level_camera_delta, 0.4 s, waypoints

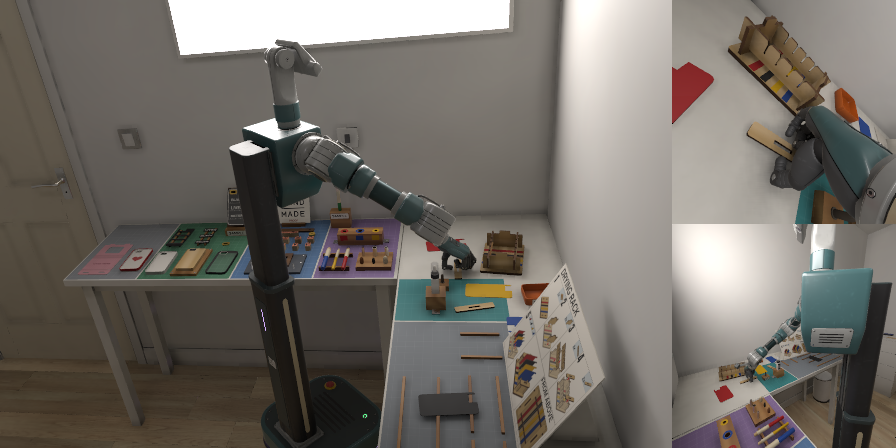R 295 1116 1720, -1 100 -1, 99 1 -15, 21, tips 16 22 106, 17 72 108, 6 44 74, -10 40 66, -22 40 59. Base. Camera 1115, -5 46 89, 99 11 0

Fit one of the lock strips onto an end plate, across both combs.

R500504500500500499499t500502500i500497500m500500499r500500499l500500500 B500499500
